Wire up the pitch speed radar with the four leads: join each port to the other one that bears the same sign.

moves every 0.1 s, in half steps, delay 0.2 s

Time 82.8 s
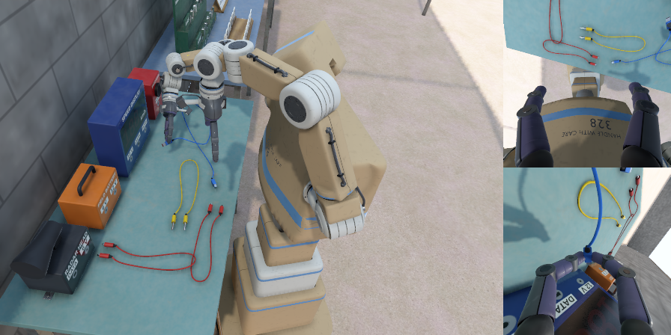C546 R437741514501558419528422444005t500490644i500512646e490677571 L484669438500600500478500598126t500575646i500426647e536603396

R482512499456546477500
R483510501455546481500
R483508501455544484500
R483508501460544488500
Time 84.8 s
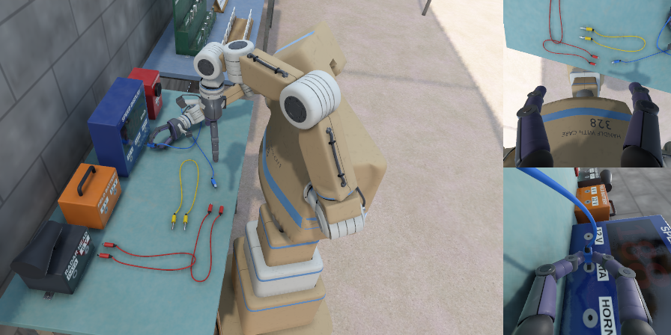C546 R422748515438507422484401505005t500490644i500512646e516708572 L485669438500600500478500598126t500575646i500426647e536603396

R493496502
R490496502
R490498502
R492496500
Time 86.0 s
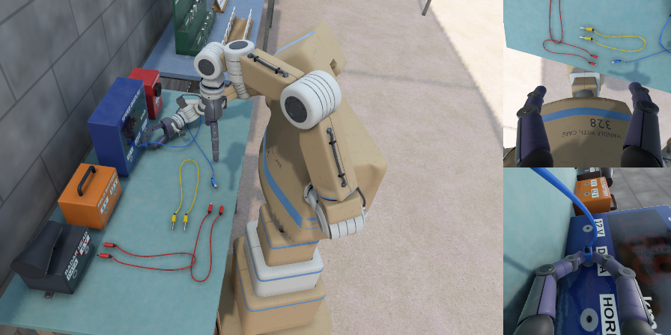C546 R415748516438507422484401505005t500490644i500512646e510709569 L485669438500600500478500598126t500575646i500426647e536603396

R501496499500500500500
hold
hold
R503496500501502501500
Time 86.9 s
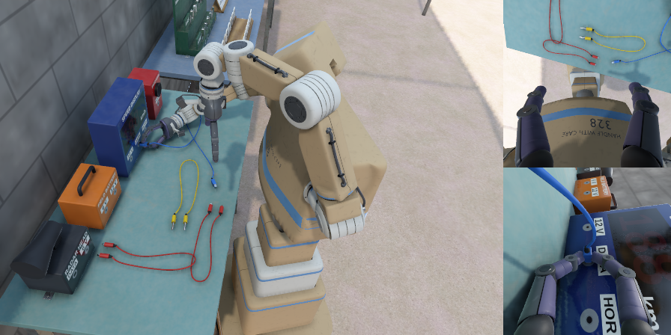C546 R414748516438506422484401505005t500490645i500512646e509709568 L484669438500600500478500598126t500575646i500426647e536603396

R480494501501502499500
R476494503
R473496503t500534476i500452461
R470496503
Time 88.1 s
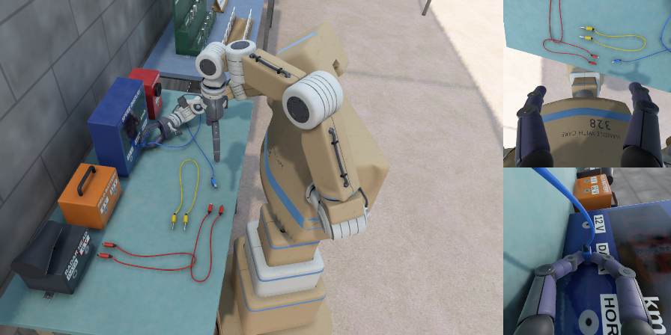C546 R412748516439507421483402504005t500489644i500511645e505710566 L485668438500600500478500598126t500575646i500426647e536603396

R511494499
hold
hold
hold
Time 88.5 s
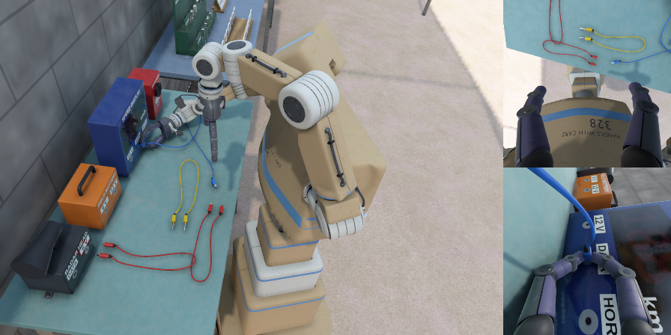C546 R413748516438507422484401504005t500489644i500511645e508709568 L484669438501600500478500598126t500575646i500426647e536603396

hold
R504496498500500500500
hold
hold
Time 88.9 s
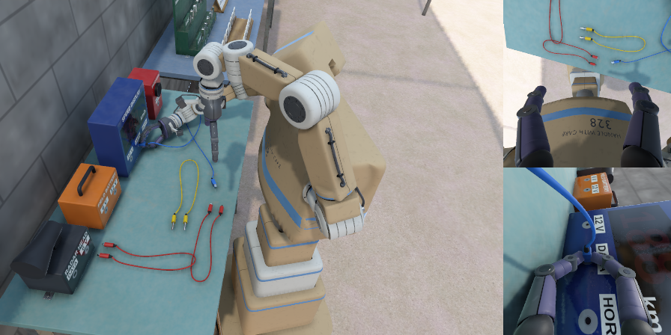C546 R413748516438507422484401504005t500489645i500511645e508709568 L484669438500600500478500598126t500575646i500426647e536603396

hold
R503496497
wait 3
Rt500533478i500454464
Rt500517492i500474487
Rt500499500i500499500
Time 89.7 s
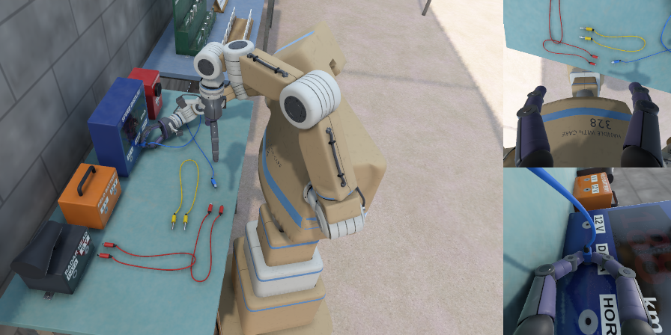C546 R413748516437507422484401504005t500489644i500511645e508710568 L484669438500600500478500598126t500575646i500426647e536603396

Rt500498500i500502500
Rt500497500i500504500
Rt500497500
Rt500498499
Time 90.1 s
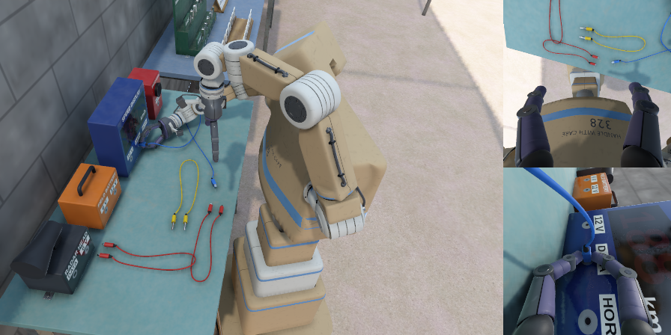C546 R413748516438507422484401504011t500486645i500513646e508709568 L485669438500600500478500598126t500575646i500426647e536603396

R503498500t500498499
hold
R509498502506500500500
R515498508517500499500
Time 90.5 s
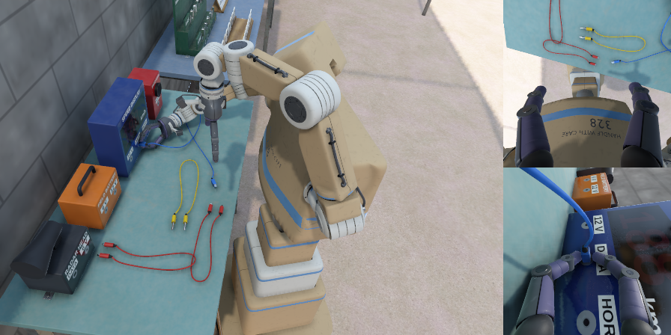C546 R412747516438507422483401504015t500484645i500516646e508709568 L484669438500600500478500598126t500575646i500426647e536603396

R520494513528500499500t500498500
R522488517535500497500
R524476522541500497500i500501500
R527470524547500496500t500499501i500502500
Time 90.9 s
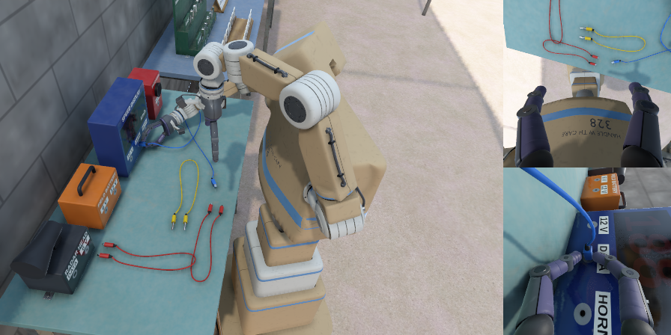C546 R415748518438519424482402490016t500483644i500516646e510705572 L484669438500600500478500598126t500575646i500426647e536603396

R529464518545494495500t500499501i500503500
R530458506539484492500t500499501i500502501
R531460498541476491500t500499501
R535462494546468491500
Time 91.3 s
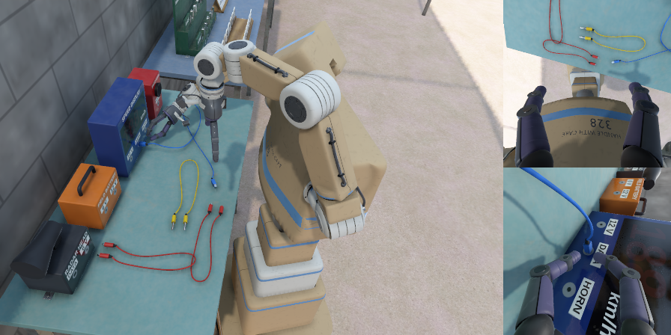C546 R421742522442546433480412457020t500481645i500518646e511682581 L485669438500600500478500598126t500575646i500426647e536603396

R539468492552464493500
R545472492556462494500
R549478491557462497500
R549482491557462500500
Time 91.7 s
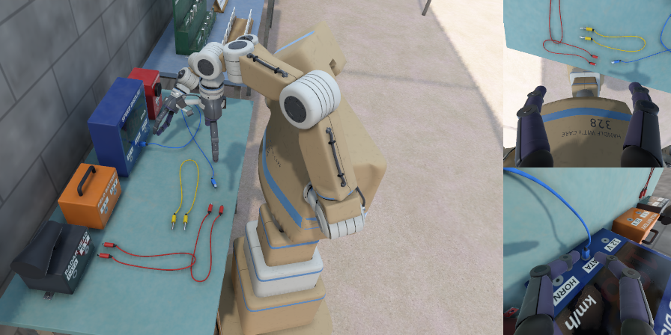C546 R427737522458568441488431429021t500481646i500519647e509676582 L484669438500600500478500598126t500575646i500426647e536603396

R550486489557460503500i500501500e446514473
R550490489557462506500e446500473
R546490488553464507500e449478476
R538492488544470511500e458460481
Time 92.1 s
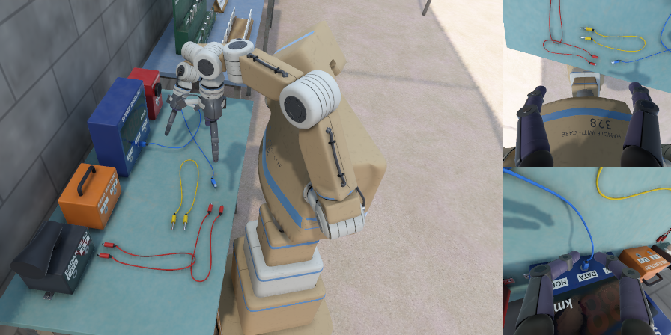C546 R437735521470588463510464407022t500481646i500519647e502678578 L484669438500600500478500598126t500575646i500426647e536603396

R531494490536474508500e468456485
R525496493526482507500e474460487
R518496495517488505500e484470491
hold
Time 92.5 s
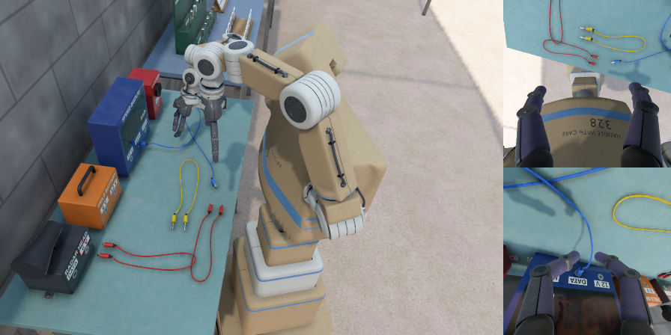C546 R445734520469594484531495405022t500481646i500520647e494672575 L485668438500600500478500598126t500575646i500426647e536603396

hold
hold
hold
Rt500498501i500502501
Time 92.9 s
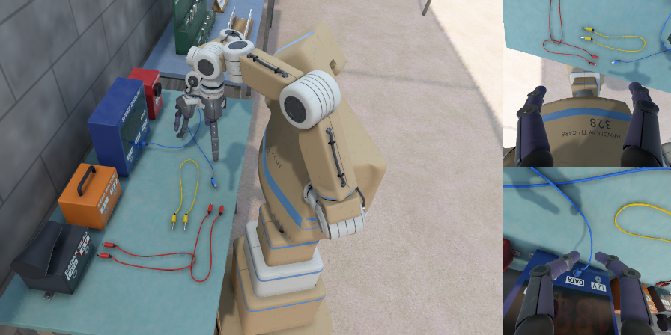C546 R446734520468594488534500406022t500481646i500520647e492668574 L484669438500600500478500598126t500575646i500426647e536603396

Rt500486504i500514504
Rt500470504i500533504
Rt500455500i500545500
Rt500461496i500540496
Rt500476495
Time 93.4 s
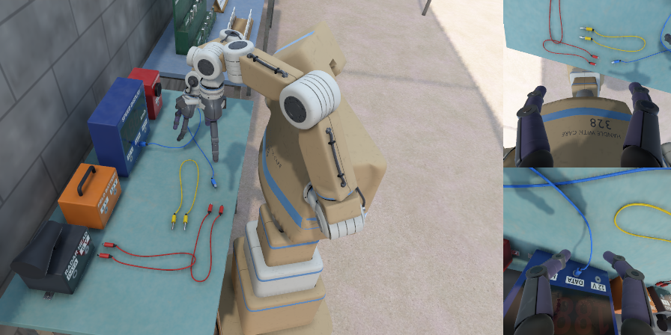C546 R446734520468594488534500406067t500458651i500542652e492668573 L484669438500600500478500598126t500575646i500426647e536603396

hold
hold
hold
hold
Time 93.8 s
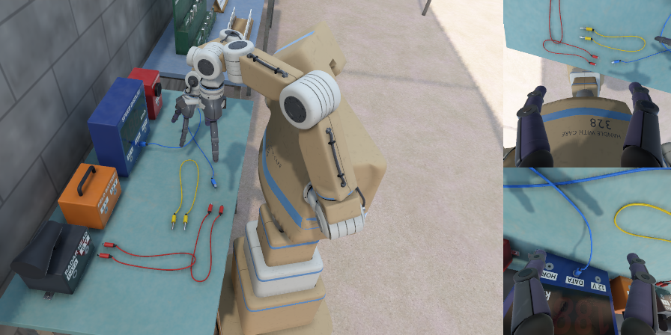C546 R446734520468594488534500406126t500426646i500573647e492668573 L484669438500600500478500598126t500575646i500426647e536603396

R510498471501486499500t500511500i500490499e484492491
R517500443503470497500t500513500i500488499e466484478
R521498414504456496500t500511500i500490499e448476459 Le496502504
R527500395504448493500t500508500i500489500e439466442
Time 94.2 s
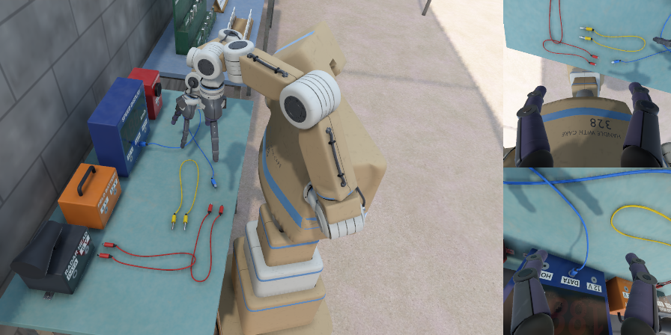C546 R447734516469594486540500408118t500432646i500567647e491667573 L485669438500600500478500598126t500575646i500426647e536603396

R529500388505442491500t500506500i500488500e434462430
R530500384507440493500t500505500i500488500e431470413
R531500385507440493500t500505500i500489499e436480404
R531502382508440494500t500507500i500488494
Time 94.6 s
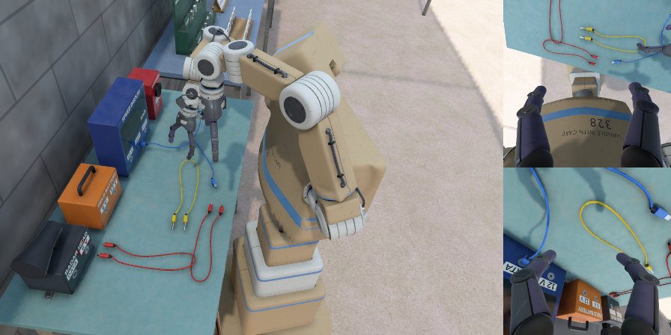C546 R452735495480596480572500430092t500444646i500553647e478661561 L484669438500600500478500598126t500575646i500426647e536603396

R530502384507442495500t500508500i500488489
R532500381508442497500t500508499i500494493
R533506384508450497500t500508495i500496493
R530512387507460498500t500508492i500497495
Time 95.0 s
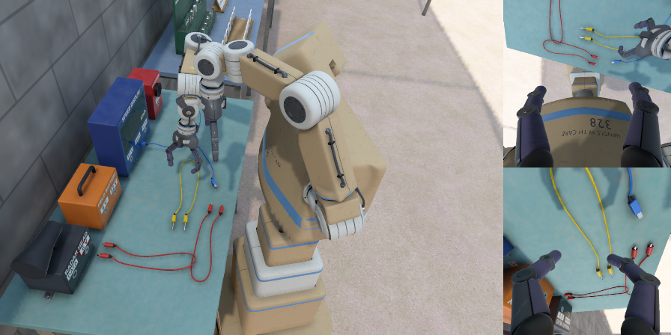C546 R458736471493598481594500467068t500452646i500537639e466657538 L484669438500600500478500598126t500575646i500426647e536603396

R529528388507472498500t500506493
R529542397507484501500t500504494e504520374
R524552417507492501500t500503495e509518395
R518556435504498501500t500503496e512524419
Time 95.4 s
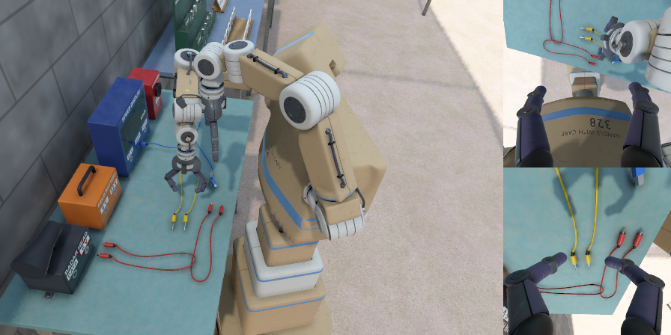C546 R464741447500599486600499492055t500462638i500533633e461658511 L485669438500600500478500598126t500575646i500426647e536603396

R511548458t500503499i500498500e510526450
R509538476t500504502i500491498
R504518490t500500499i500501500
hold
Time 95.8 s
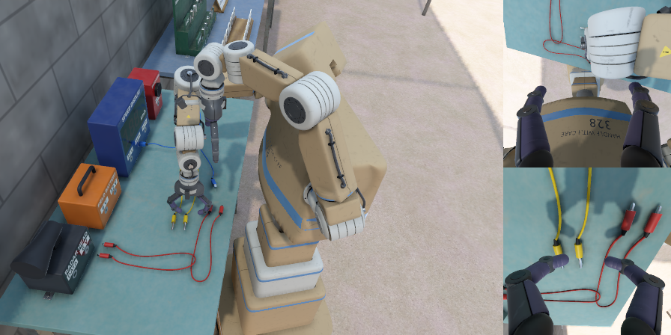C546 R467752435500599490600500495050t500466634i500532633e463663493 L485669438500600500478500598126t500575646i500426647e536603396

R501498501i500505501
Rt500500499
hold
hold
R501498501
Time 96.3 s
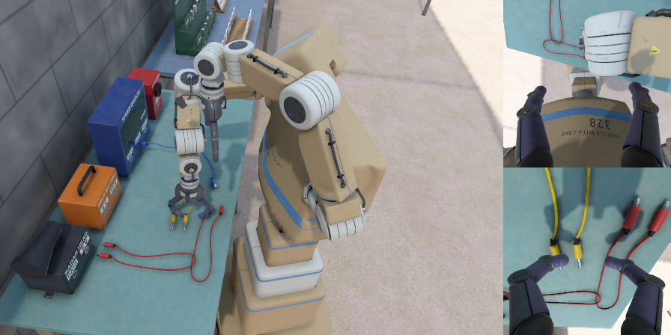C546 R467754435499599489600500494051t500466633i500534633e464665491 L485669438500600500478500598126t500575646i500426647e536603396

hold
R501498501
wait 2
R502504504503494500500
R502510507503486500500
R503516506500486500500
R503518503500492500500
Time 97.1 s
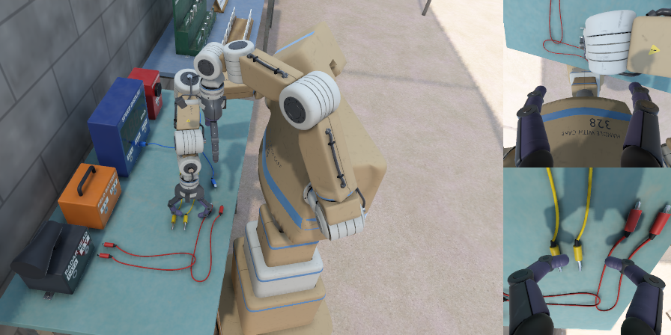C546 R467755435500599490600500497051t500466633i500534633e464665491 L485669438500600500478500598126t500575646i500426647e536603396

R501518501500496500500
R501516501
R501510501
R503506500t500506498i500494498
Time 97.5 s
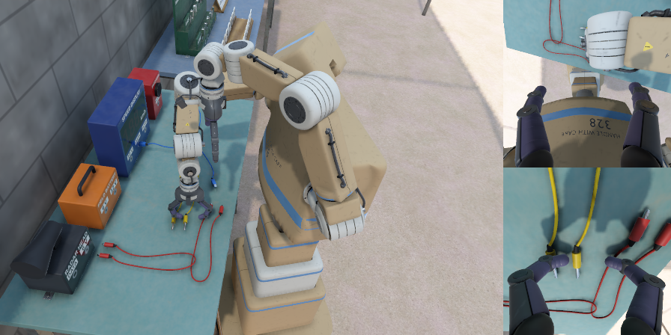C546 R467759436501599490600500503051t500466633i500534633e464668492 L485669438500600500478500598126t500575646i500426647e536603396

R503506500t500512498i500488498
R501506499i500489498
R500508500t500509500i500494499
Rt500502500
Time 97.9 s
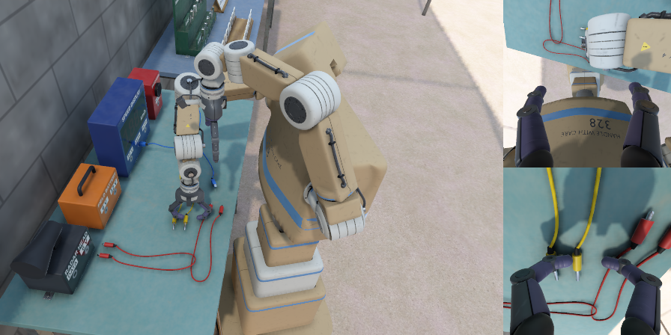C546 R467760436499599490600501503032t500476630i500524631e464668491 L485669438500600500478500598126t500575646i500426647e536603396

R500510500t500504498i500492496
R497510500t500509495i500481489
R494510500t500516492i500472482
Rt500512495i500480489
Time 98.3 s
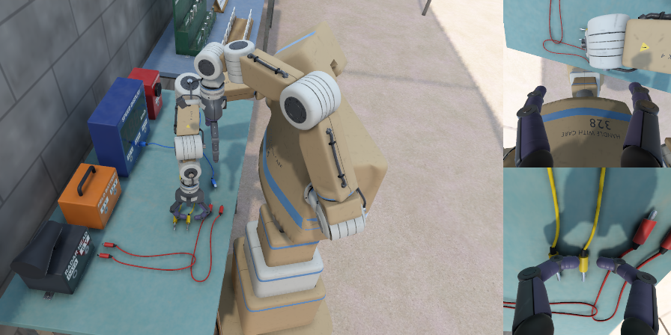C546 R467760436499599490600502503019t500483627i500518629e464668491 L485669438500600500478500598126t500575646i500426647e536603396

R497502500t500494504i500509508
Rt500493503i500515512
R501504501t500491504i500521515
R501506501t500501501i500506511
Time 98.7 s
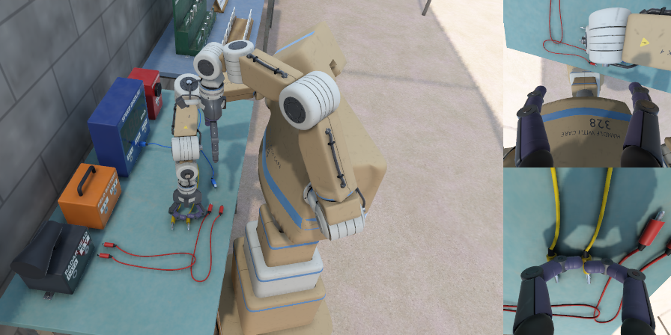C546 R465761436500599490600500503005t500484628i500506620e464669491 L485669438500600500478500598126t500575646i500426647e536603396

Rt500508498i500494498
Rt500516493i500480489
Rt500521486i500471478
R503494500t500520487i500472478
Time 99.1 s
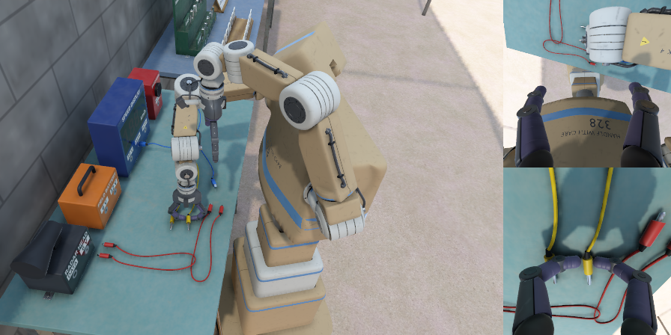C546 R465762436500599490600500503009t500487628i500513628e464669491 L484669438500600500478500598126t500575646i500426647e536603396

R503484500i500472479
R503468500
R503448500
R501444499i500471478
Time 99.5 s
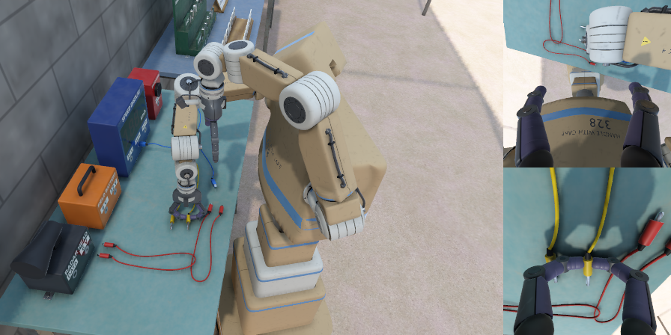C546 R465759436500599490600500503006t500489627i500512628e463668492 L485669438500600500478500598126t500575646i500426647e536603396

R503454500
R503472500
R503486500
hold
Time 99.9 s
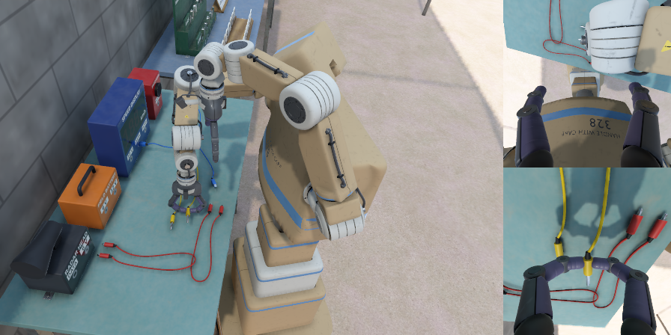C546 R465750436500599490600500503006t500489628i500512628e463663493 L485669438500600500478500598126t500575646i500426647e536603396

hold
hold
R494478519500514500500e498480517
R485458543500528500500e495460541
R475448575500544500500e491454575
